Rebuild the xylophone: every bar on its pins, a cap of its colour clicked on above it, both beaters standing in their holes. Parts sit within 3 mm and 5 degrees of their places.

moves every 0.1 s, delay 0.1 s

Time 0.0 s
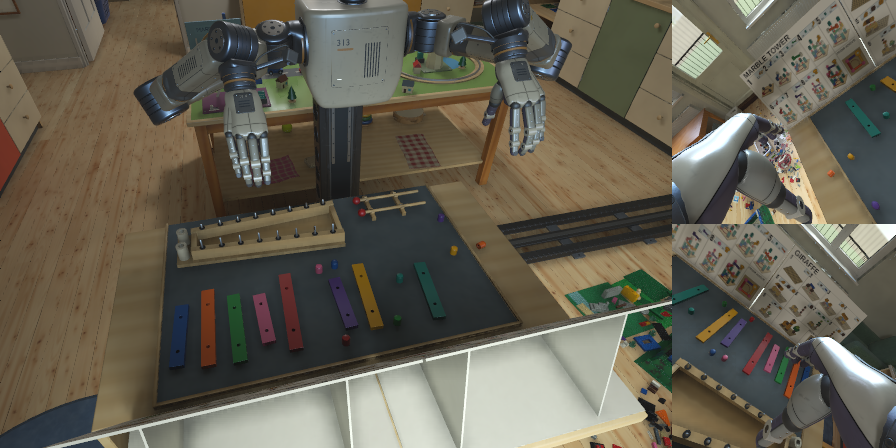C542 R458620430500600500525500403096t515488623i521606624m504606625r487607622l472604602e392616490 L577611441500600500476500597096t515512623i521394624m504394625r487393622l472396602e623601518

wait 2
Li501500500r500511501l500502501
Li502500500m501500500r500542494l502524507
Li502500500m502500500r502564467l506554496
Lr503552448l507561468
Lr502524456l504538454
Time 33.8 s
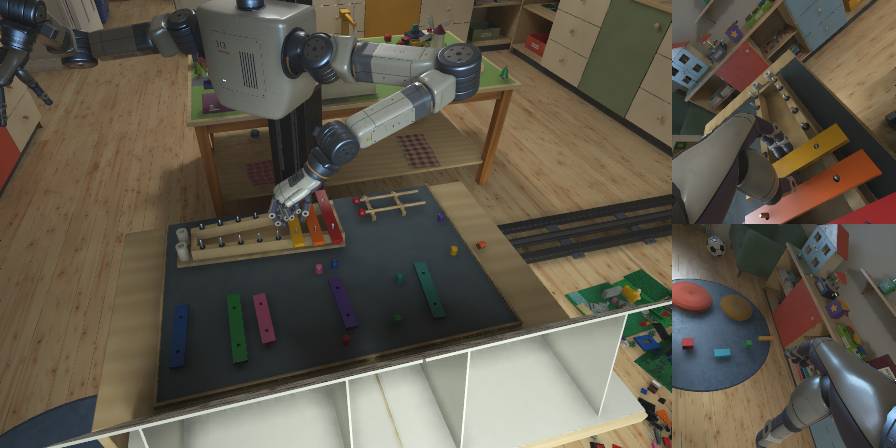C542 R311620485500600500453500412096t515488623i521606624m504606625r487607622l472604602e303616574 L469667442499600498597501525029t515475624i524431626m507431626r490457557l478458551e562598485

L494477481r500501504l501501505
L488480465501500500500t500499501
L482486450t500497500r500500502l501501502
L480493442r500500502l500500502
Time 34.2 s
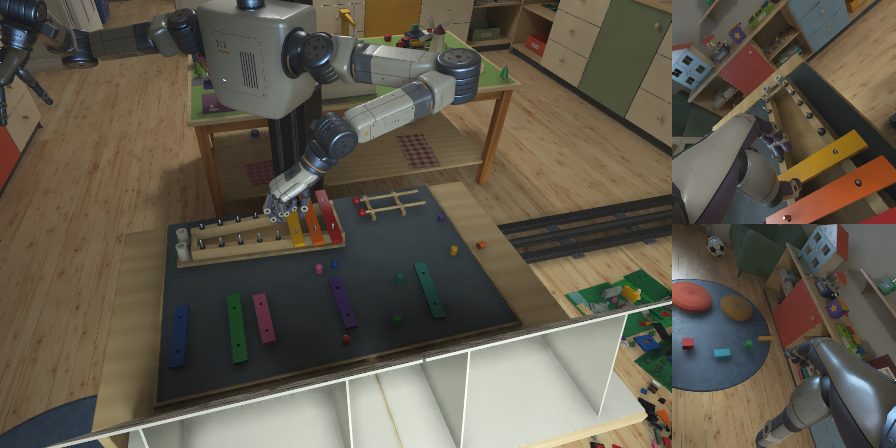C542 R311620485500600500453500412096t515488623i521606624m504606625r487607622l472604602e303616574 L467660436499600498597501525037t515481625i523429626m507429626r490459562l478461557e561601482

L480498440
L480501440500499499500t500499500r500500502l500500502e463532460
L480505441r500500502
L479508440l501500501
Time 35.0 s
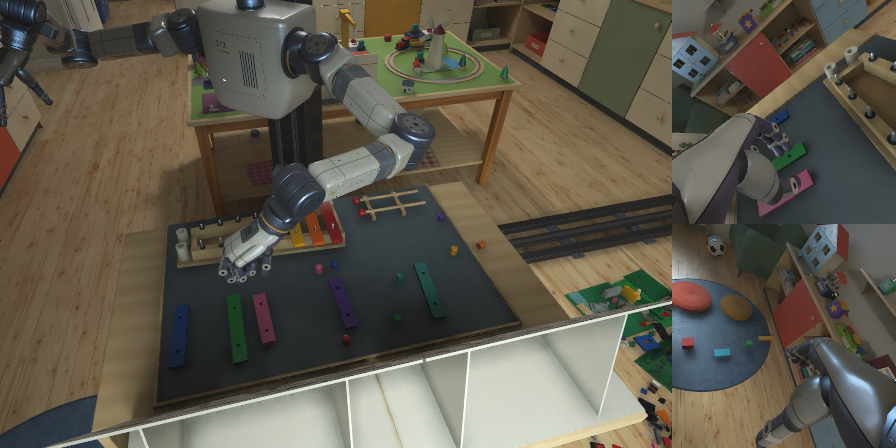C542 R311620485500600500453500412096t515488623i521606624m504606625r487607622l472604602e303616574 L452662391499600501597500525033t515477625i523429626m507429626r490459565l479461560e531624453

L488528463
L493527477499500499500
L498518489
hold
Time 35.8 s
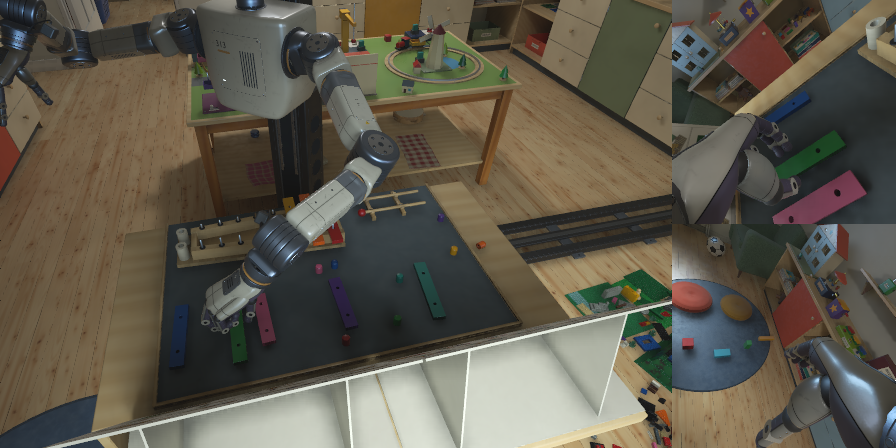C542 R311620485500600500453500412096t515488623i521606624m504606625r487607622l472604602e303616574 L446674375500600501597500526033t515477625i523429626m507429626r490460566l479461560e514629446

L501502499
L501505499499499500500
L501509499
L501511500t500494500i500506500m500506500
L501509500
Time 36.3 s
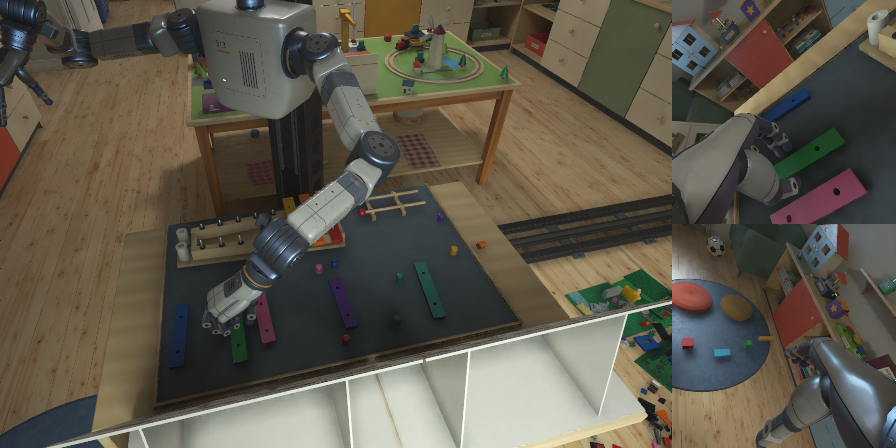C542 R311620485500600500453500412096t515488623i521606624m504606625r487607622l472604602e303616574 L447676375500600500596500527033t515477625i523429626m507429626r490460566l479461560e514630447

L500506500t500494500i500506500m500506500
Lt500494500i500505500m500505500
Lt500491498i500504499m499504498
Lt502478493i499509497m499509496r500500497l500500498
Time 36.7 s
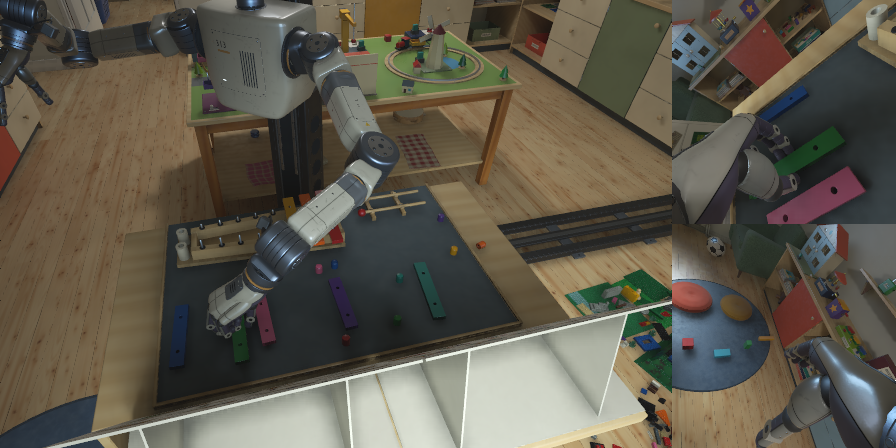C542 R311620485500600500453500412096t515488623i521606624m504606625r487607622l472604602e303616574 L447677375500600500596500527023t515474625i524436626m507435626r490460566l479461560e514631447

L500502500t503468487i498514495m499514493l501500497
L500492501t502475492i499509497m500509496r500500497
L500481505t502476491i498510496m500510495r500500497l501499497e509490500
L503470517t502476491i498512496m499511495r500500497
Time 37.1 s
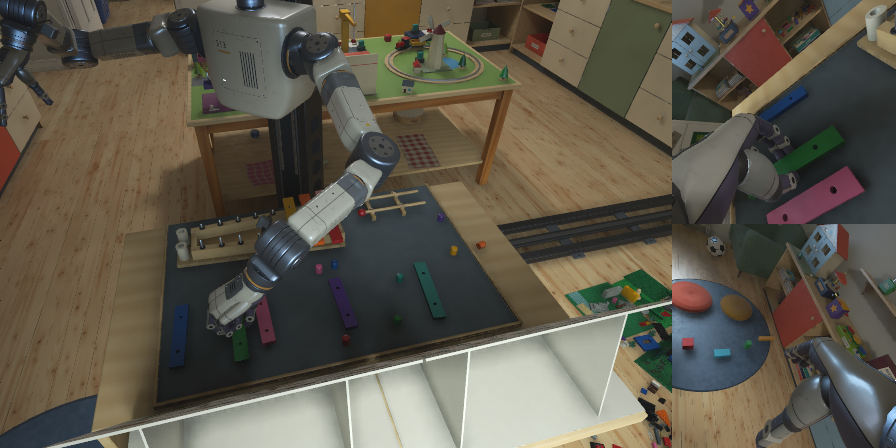C542 R311621485500600500453500412096t515488623i521606624m504606625r487607622l472604602e303616574 L447676375500600500596500527020t515471624i524436625m507436625r490460563l479461557e514631447

L506467533r500500497l500500498
L509470545500501500500t502474490i499514496m499513495r500499497l500500498
L510474551t503472489i498515495l500500498
L510478554m500514494r500499497l500499498
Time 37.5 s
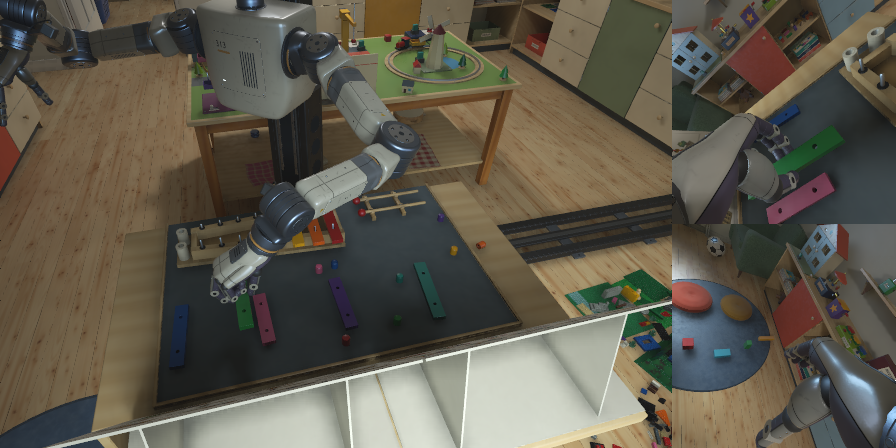C542 R311620485500600500453500412096t515488623i521606624m504606625r487607622l472604602e303616574 L449664388500600499597500526020t516471624i524436625m506436625r490460559l479460554e525626450

L510480556t502473490i498514495l500499498
L511483558
L511485559501501501500t502474490m499513494r500499499l500499499
L511488559
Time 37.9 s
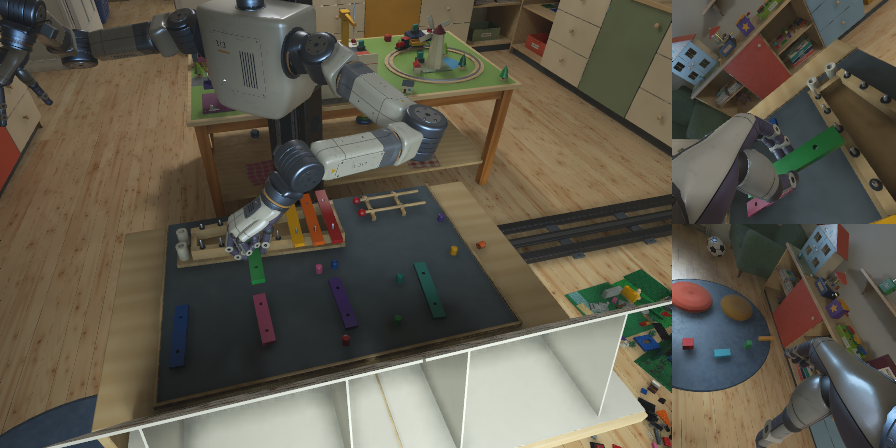C542 R311620485500600500453500412096t515488623i521606624m504606625r487607622l472604602e303616574 L453657409500600499597500526020t515471624i524436625m507436625r490459557l478459552e541621459

L511492558t502475491i498513496m498512495r500499499l500499499
L511499557
L510506552
L507513539t503475491r499499500
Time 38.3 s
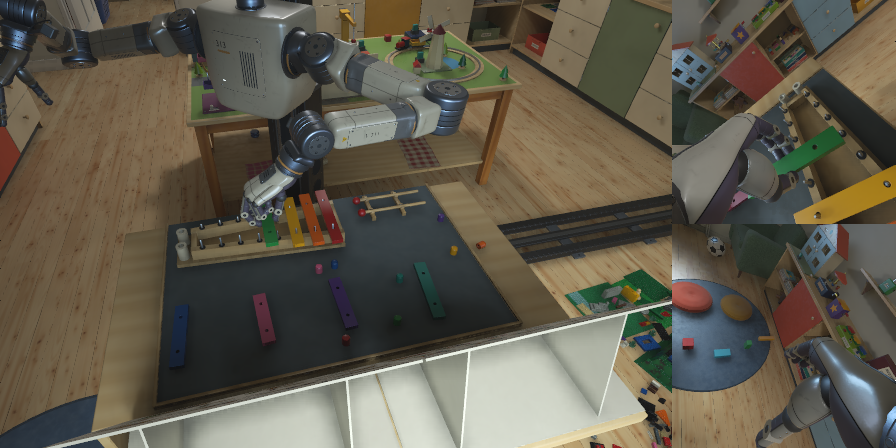C542 R311620485500600500453500412096t515488623i521606624m504606625r487607622l472604602e303616574 L458655431500600499597500525020t515471624i524436625m506436625r490458556l478458551e553612471

L504517524
L502514510
hold
L500501500500501500500
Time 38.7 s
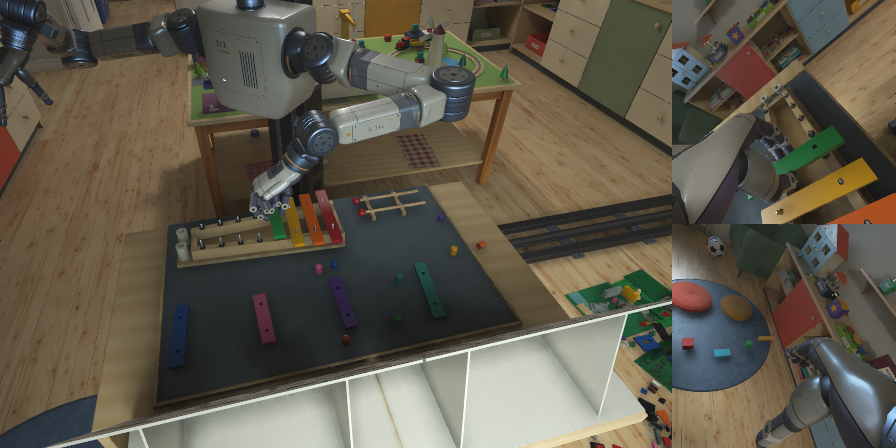C542 R311620485500600500453500412096t515488623i521606624m504606625r487607622l472604602e303616574 L459660439500600500597500525020t515471624i524436625m506436625r490457556l478458551e558606477

hold
hold
hold
L500500499501500500500
L500500499502501501500
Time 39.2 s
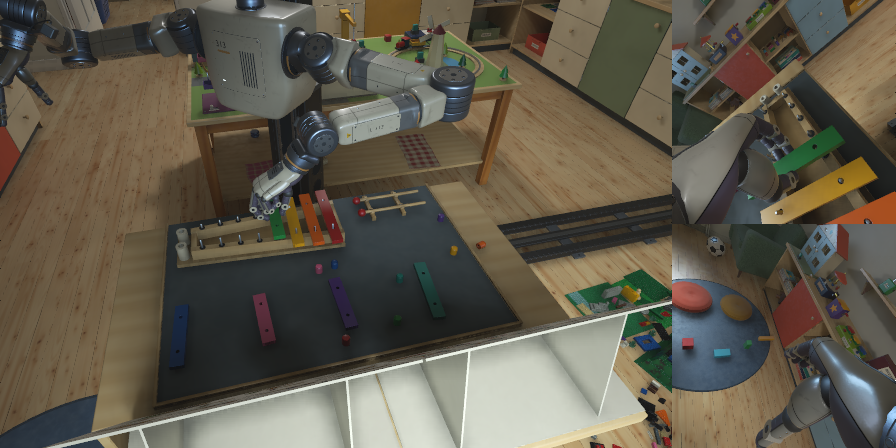C542 R311620485500600500453500412096t515488623i521606624m504606625r487607622l472604602e303616574 L459660439500600500597500524020t515471624i524436625m506436625r489457556l478458551e558606477

L500502499502502502500
L500504499
L500506500
L500506500
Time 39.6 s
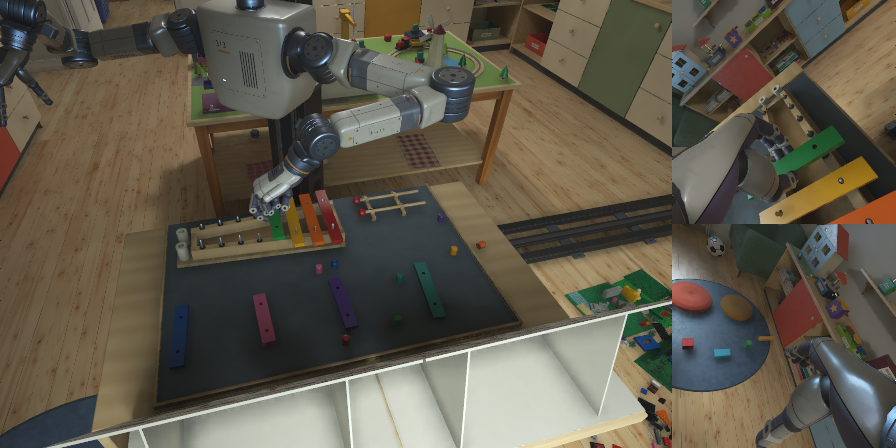C542 R311620485500600500453500412096t515488623i521606624m504606625r487607622l472604602e303616574 L459661439498600502597501523020t515471624i524436625m506436625r489457556l478458551e558607476

L500506500
L500505500
L500505500
L500506500
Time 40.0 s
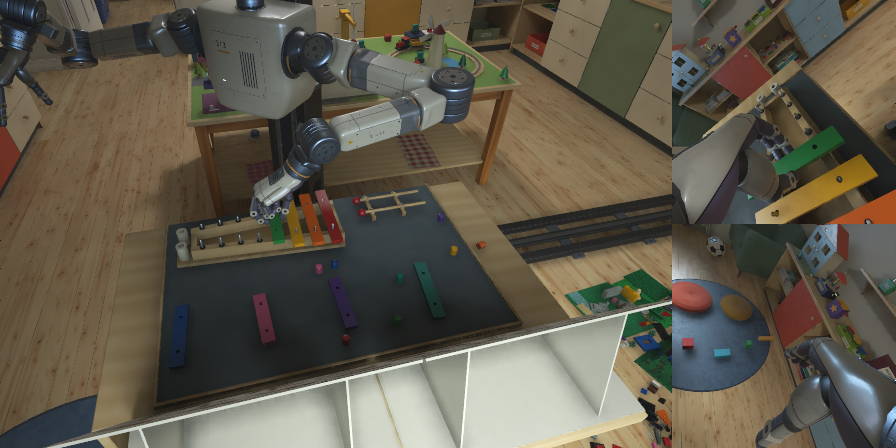C542 R311620485500600500453500412096t515488623i521606624m504606625r487607622l472604602e303616574 L459663439498600502597502523020t515471624i524436625m506436625r489457556l478458551e558607476

L500506500
L500506500
L500506500t502476491
L500506500
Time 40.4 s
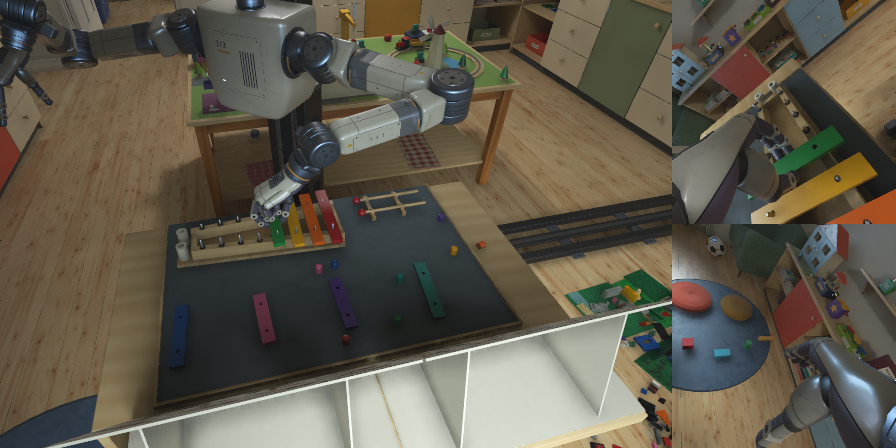C542 R311620485500600500453500412096t515488623i521606624m504606625r487607622l472604602e303616574 L459665439498600502597501523020t515471624i524436625m506436625r489457556l478458551e557608476

L500504500
hold
Lt502474491i498514495
hold
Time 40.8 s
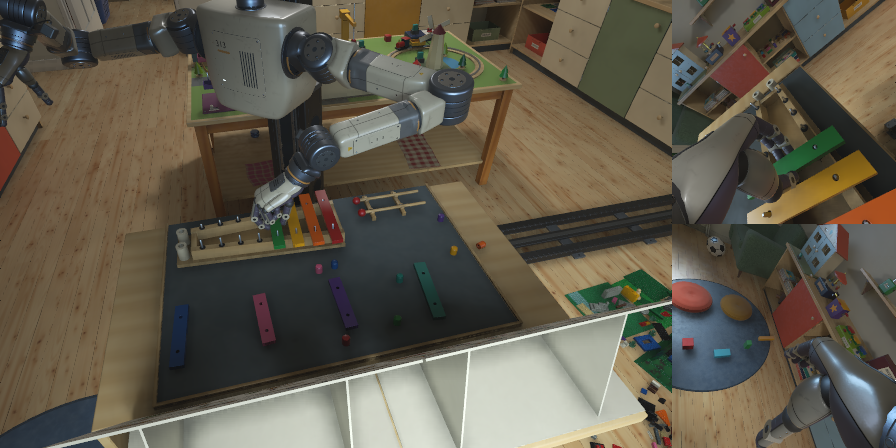C542 R311620485500600500453500412096t515488623i521606624m504606625r487607622l472604602e303616574 L459667439498600502597501523020t515471624i524436625m506436625r489457556l478458551e557608476

hold
Lt501487496i499507498m500506498
Lt501500500i500499500m500501500
Lt500502500i500498500m500498500
Lt500503500i500496500m500496500
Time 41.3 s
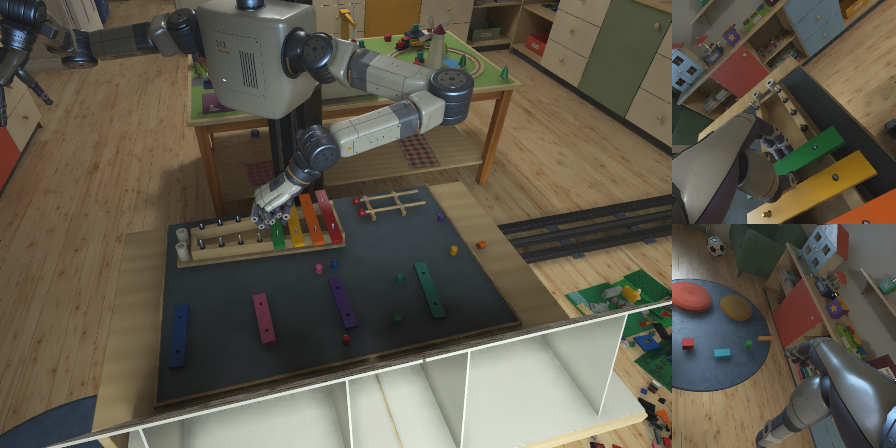C542 R311620485500600500453500412096t515488623i521606624m504606625r487607622l472604602e303616574 L459667439498600502597501523022t515472624i524436625m506436625r489457556l478458551e557608476

hold
hold
hold
hold
L501495500t500504500i500498500m500498500r500501504l500501501
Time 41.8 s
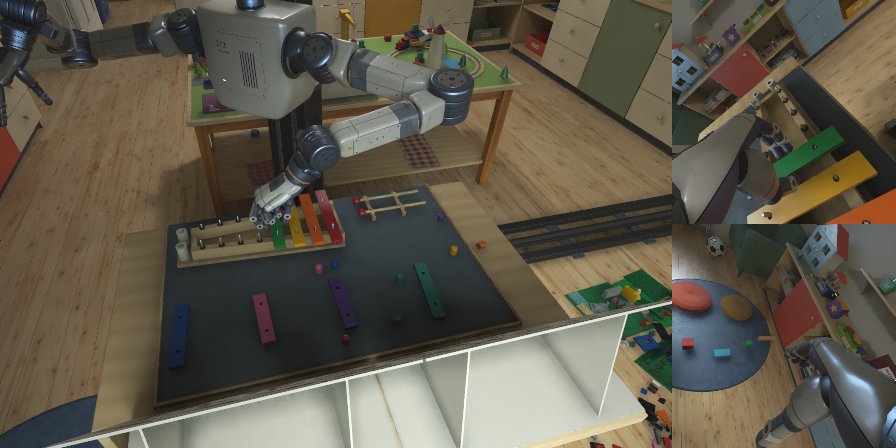C542 R311620485500600500453500412096t515488623i521606624m504606625r487607622l472604602e303616574 L459667439498600502597501523028t515475624i524432625m506432625r489457556l478458551e557608476

L502486499l501502505
L511480495i500498500r501503504l501502504
L524481489m500499500r500501505l501501506
L539486482500501500500t500500501r500501505
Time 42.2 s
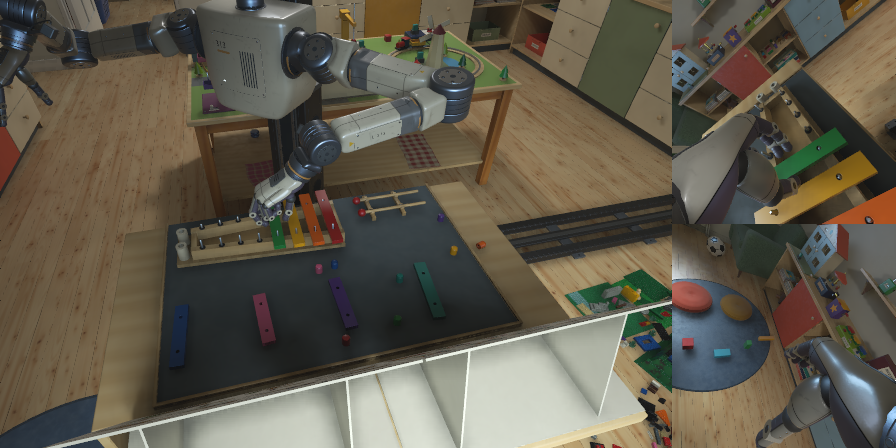C542 R311620485500600500453500412096t515488623i521606624m504606625r487607622l472604602e303616574 L460663439498600502597502523033t515478624i524430625m506430625r490459560l478460554e558606477

L549491477500502500500t500499500r500499503l500500504
L555496474500502499500r500500502e510483521
L557500473500502499500e507487517
L556502473r500500501e505491513
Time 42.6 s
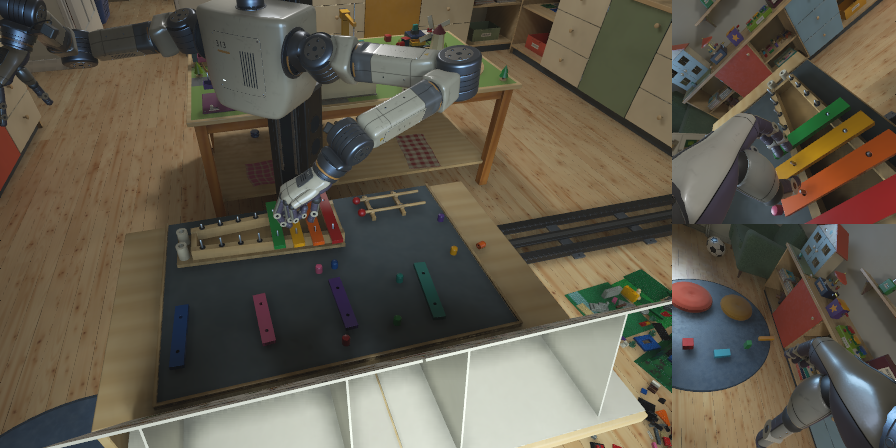C542 R311620485500600500453500412096t515488623i521606624m504606625r487607622l472604602e303616574 L477659431498600502598501521033t515477624i524429625m506429625r490459565l478461559e562597485

L556504474500502499500r500500501e504493510
L556505475499502499500
L557506474499502499500
L556508474500502499500
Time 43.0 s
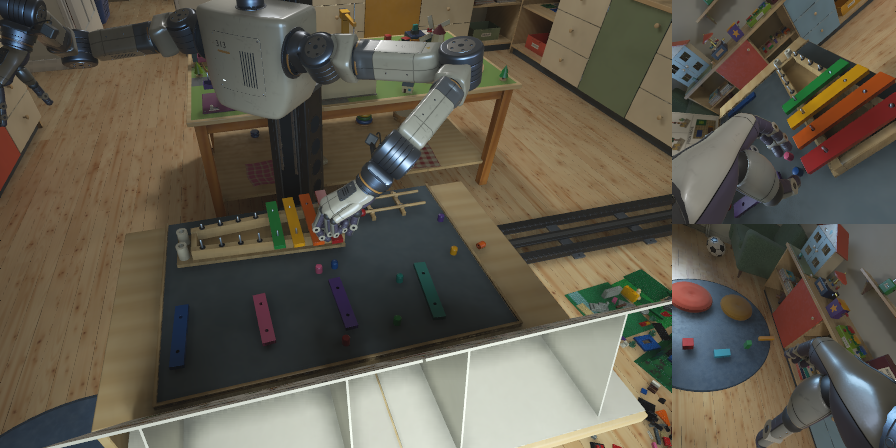C542 R311620485500600500453500412096t515488623i521606624m504606625r487607622l472604602e303616574 L499660420499600501598501519033t515477624i524429625m506429625r490460566l478460559e564595489

L556509473500502499500
L554511474499502499500
L555512474499502499500
L554515475
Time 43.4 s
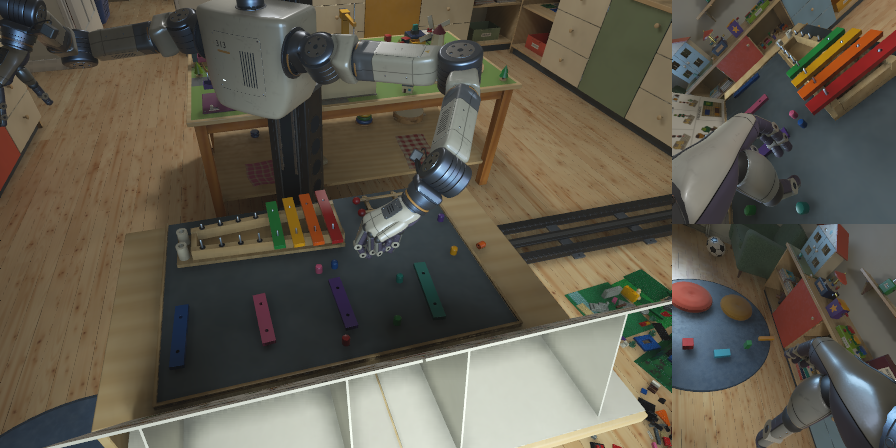C542 R311620485500600500453500412096t515488623i521606624m504606625r487607622l472604602e303616574 L520663410499600501599501516033t515477624i524429625m506429625r490460566l478460559e563597487

L553517475500502499500
L545520479
L532521485
L518517492
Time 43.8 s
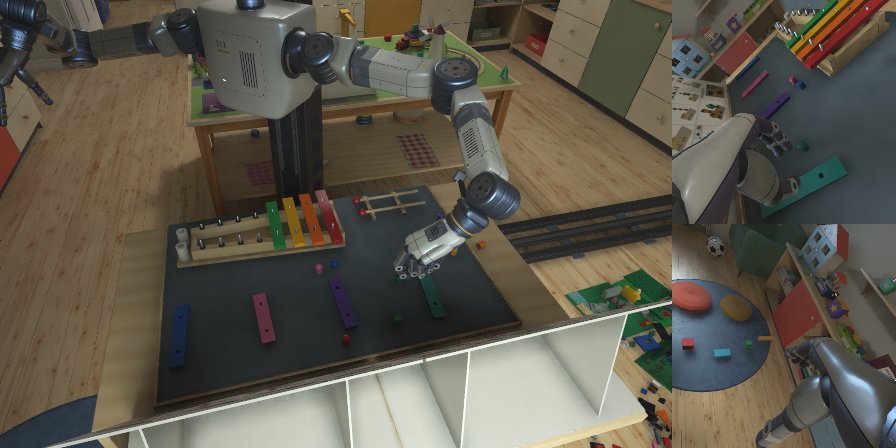C542 R311620485500600500453500412096t515488623i521606624m504606625r487607622l472604602e303616574 L540669401499600501599500514033t515477624i524429625m506429625r490460566l478460559e559605479

hold
hold
L500500500
hold
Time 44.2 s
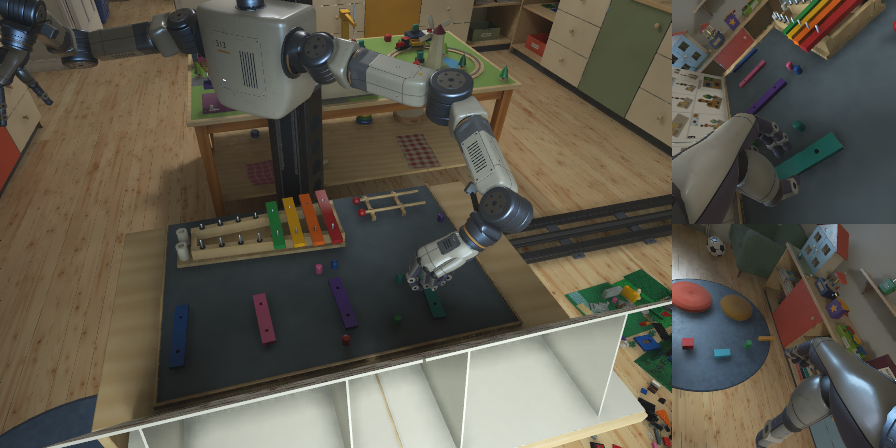C542 R311620485500600500453500412096t515488623i521606624m504606625r487607622l472604602e303616574 L544673399500600501599500514033t515477624i524429625m506429625r490460566l478460559e557608476

hold
L500503499499501500500
L500506499
L500510499
L500512500t500496500i500505500m500505500
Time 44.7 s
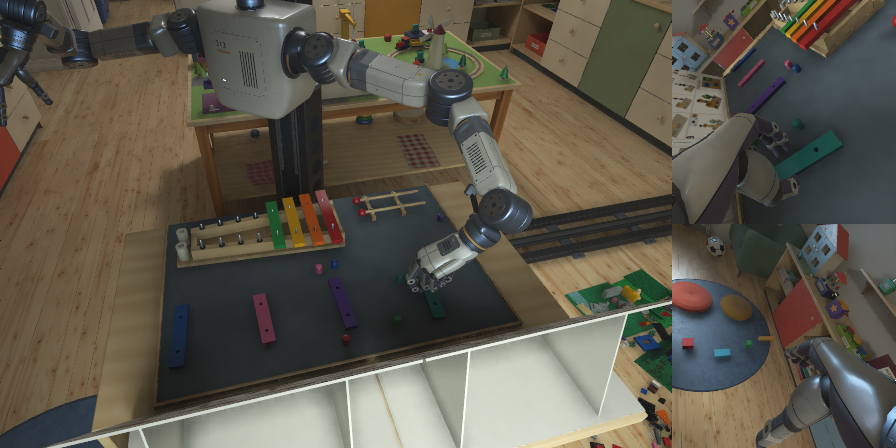C542 R311620485500600500453500412096t515488623i521606624m504606625r487607622l472604602e303616574 L544675399500600500599500513033t515477624i524429625m506429625r490460566l478460559e557608476

L500510500
L500506500t500496500i500505500m500505500
Lt500496500i500505500m500505500
Lt500496500i500506500
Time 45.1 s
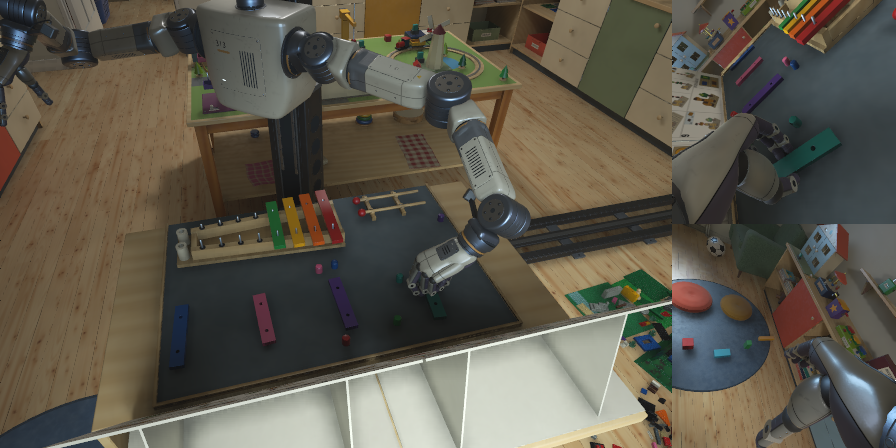C542 R311620485500600500453500412096t515488623i521606624m504606625r487607622l472604602e303616574 L544677399500600499599500513026t515475624i524433626m506434625r490460566l478460559e557609475

Lt499500500i500503500m500501500
L501502500t501487496i499507497m500506497r500500499l501500499
L500493501t502474491i498513495m500512494r500500497l501500497
L496483502t504465486i497517494m499517492
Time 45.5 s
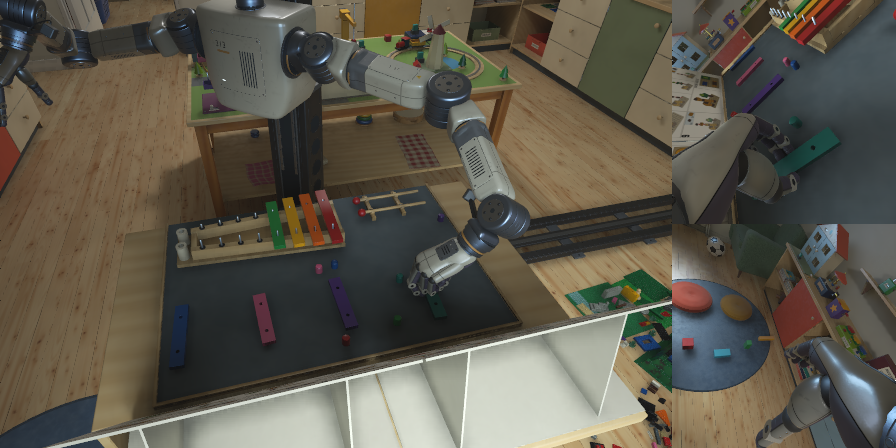C542 R311621485500600500453500412096t515488623i521606624m504606625r487607622l472604602e303616574 L544677399500600500599500513022t515473624i524436625m506436625r490460566l479460559e557609475

L483474507r500500497
L468472513500499500500t503466485i498517494m499517492r500500497l500500498
L456474518l500500498
L449478520500498500500t503468487m500516493r500500497l501499498
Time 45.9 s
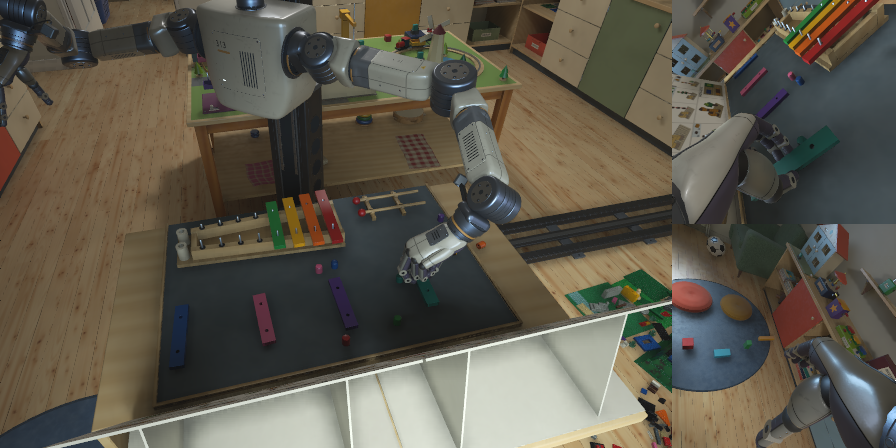C542 R311620485500600500453500412096t515488623i521606624m504606625r487607622l472604602e303616574 L536669402500600500599500514020t516471624i523436625m505437625r490460562l479460556e559604479

L447482521500498501500t502470487i498517494m500516493r500500497l501499498
L445484521500498501500t502471489i498516495m500515494l500499498
L445485522500498501500t502473490i498514495m500514494r500499497l500500498
L444486522t502474490l500500498
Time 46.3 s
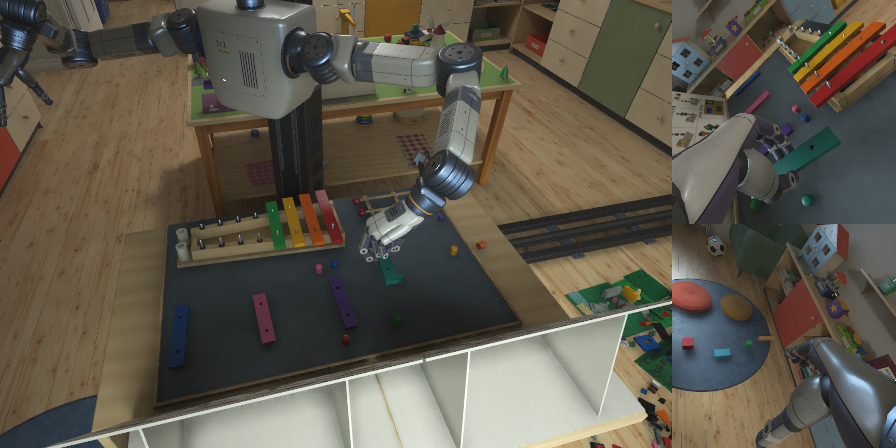C542 R311620485500600500453500412096t515488623i521606624m504606625r487607622l472604602e303616574 L516662410500600500599500516020t515471624i524436625m506436625r490460559l479459553e563597486

L445487522500498500500t502476492i498513496m500513495l500499498
L444489522500498501500t502477492i498512496m500512495r500499499
L444490522500498501500
L444492522500498501500t501478492i498511496r499498499
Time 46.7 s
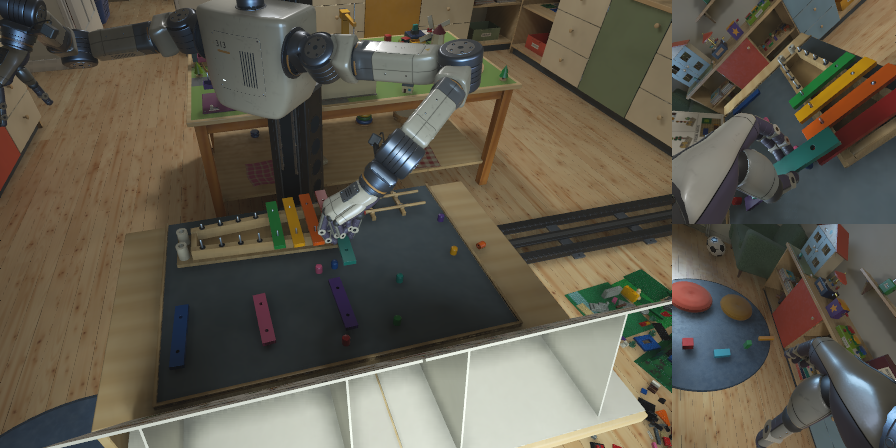C542 R311620485500600500453500412096t515488623i521606624m504606625r487607622l472604602e303616574 L495657418500600499598500519020t515471624i524436625m506436625r490459557l478458551e563596487

L443493522t502477492i498512496
L443495522501498500500t502475491m500513494
L443497522501498500500t502474491i498513496
L444499522500497501500m499514494
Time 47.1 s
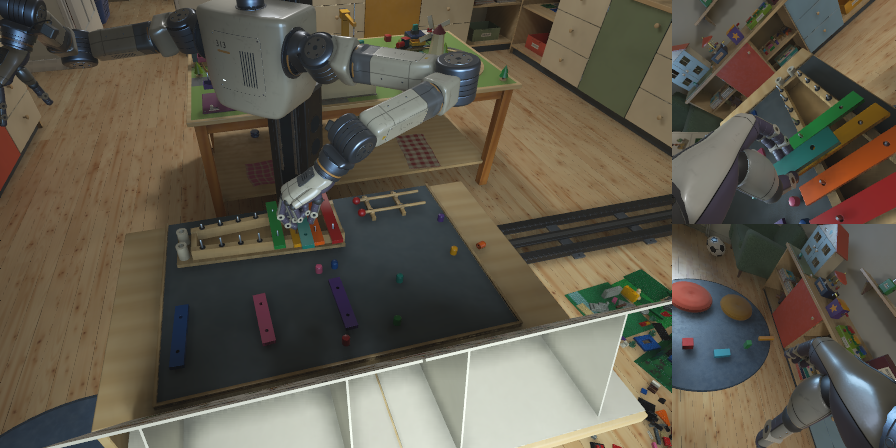C542 R311620485500600500453500412096t515488623i521606624m504606625r487607622l472604602e303616574 L474654427501600500598499521020t515471624i523436625m507436625r490457556l478458551e561600482

L445503522
L449508520500498501500e478526471
L461514515e479522476
L475517510500499500500
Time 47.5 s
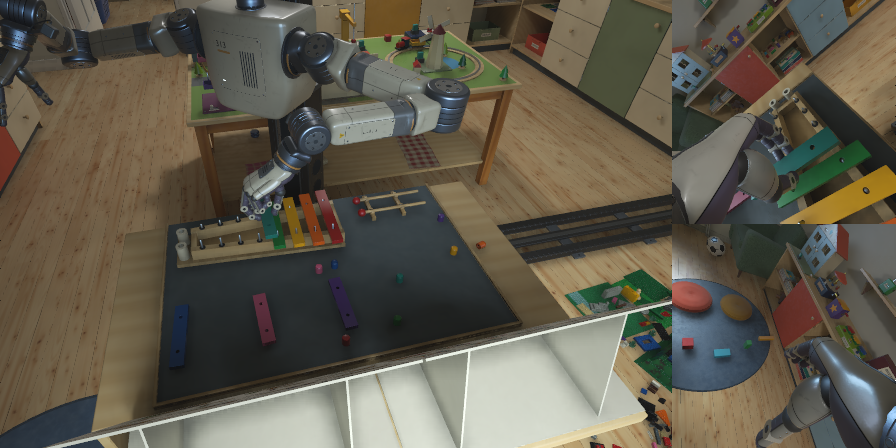C542 R311620485500600500453500412096t515488623i521606624m504606625r487607622l472604602e303616574 L454656435500600500597500523020t515471624i523436625m506437625r490457556l478458551e554611472

L489513505
L496506502
hold
hold
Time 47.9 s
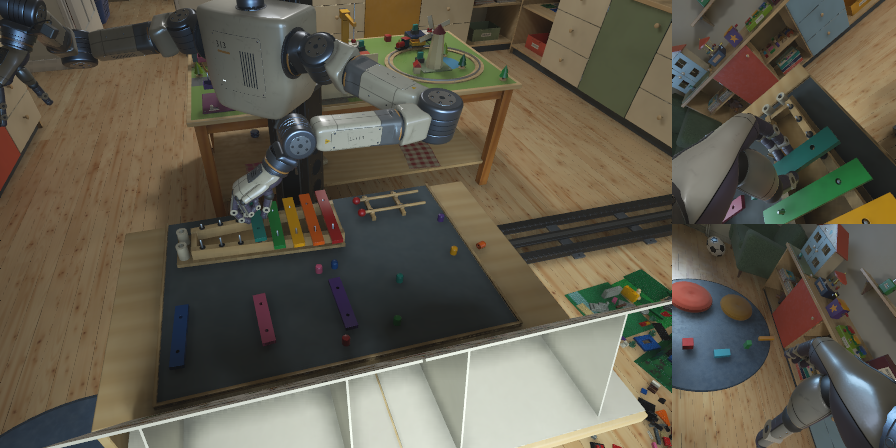C542 R311620485500600500453500412096t515488623i521606624m504606625r487607622l472604602e303616574 L449660437500600499597500524020t515471624i523436625m506437625r490457556l478458551e550615468

hold
L501500500500501500500
L501501500500503501500
L500502500
L500504500
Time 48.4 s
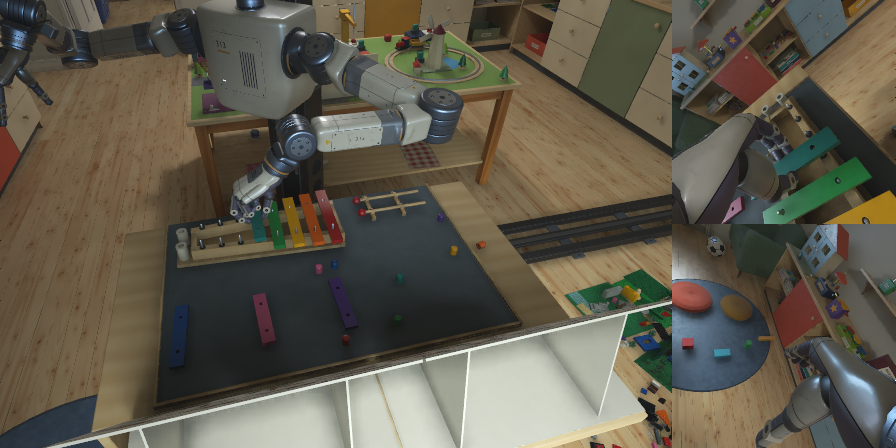C542 R311620485500600500453500412096t515488623i521606624m504606625r487607622l472604602e303616574 L449660437499600499598501522020t515471624i523436625m506437625r490457556l478458551e550615468

L500505500501501500500
L500506500
L500506500
L500506500
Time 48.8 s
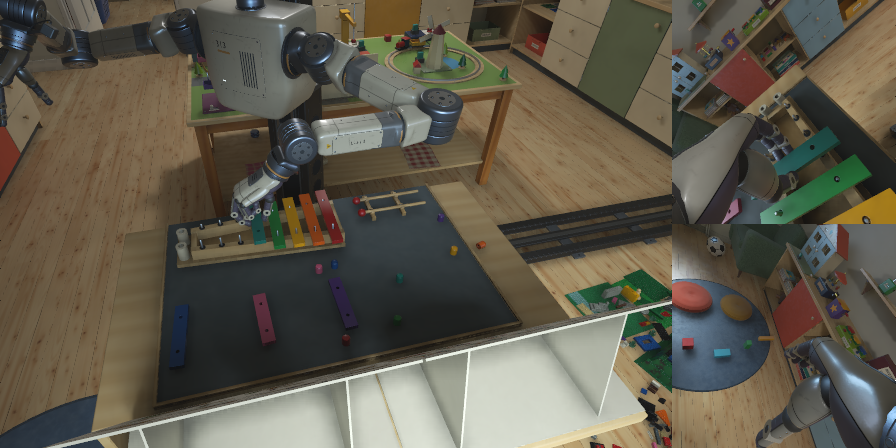C542 R311620485500600500453500412096t515488623i521606624m504606625r487607622l472604602e303616574 L449662437499600500598501520020t515471624i523436625m506437625r490457556l478458551e550615468

L500506500
L500505500
L500505500
L500505500
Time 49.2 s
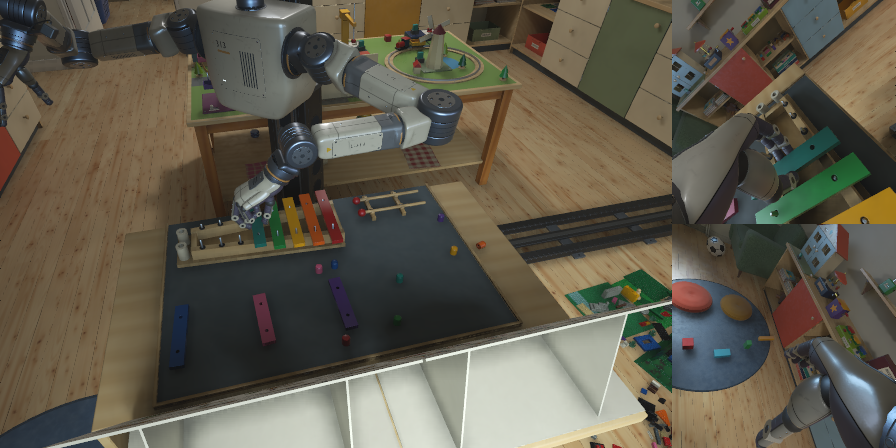C542 R311620485500600500453500412096t515488623i521606624m504606625r487607622l472604602e303616574 L449664437499600500598501520020t515471624i523436625m506437625r490457556l478458551e550616468

L500506500
L500506500
L500505500
hold
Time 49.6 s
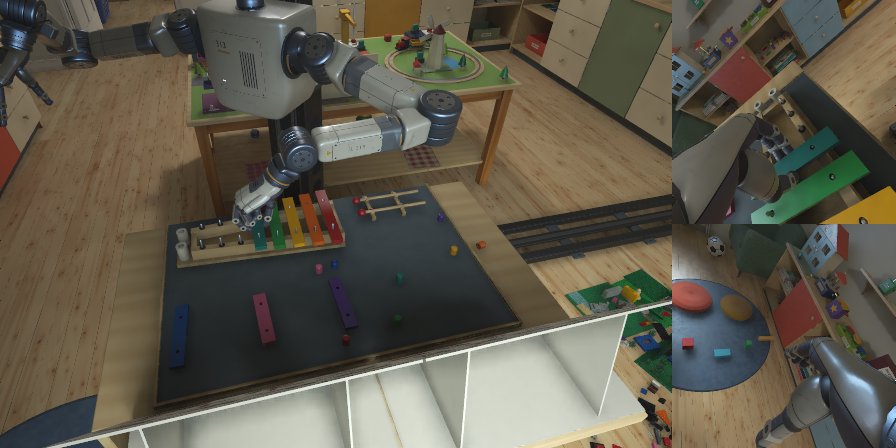C542 R311620485500600500453500412096t515488623i521606624m504606625r487607622l472604602e303616574 L449667437499600500598501520020t515471624i523436625m506437625r490457556l478458551e550616468

hold
Lt501480494i499510497m500510496
Lt500493498i500503499m500504498
Lt500501500i500499500m500499500
Lt500503500i500497500m500497500
Lt500503500i500497500m500497500
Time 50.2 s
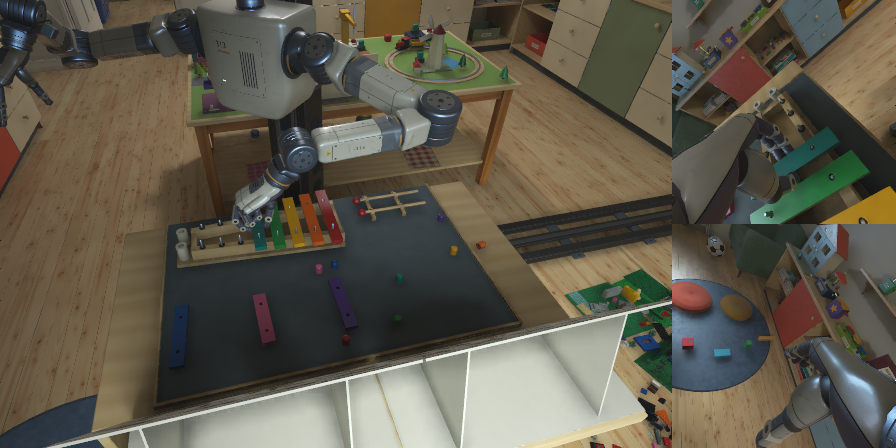C542 R311620485500600500453500412096t515488623i521606624m504606625r487607622l472604602e303616574 L449667437499600500598501521023t515473624i523435625m506435625r490457556l478458551e550616468

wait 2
Lt500502500
L500498500t500505500i500498500m500497500r500501502l500501501
L500491499r500501504l500502504
L499482497t500505501i500498500m500497500l500501503
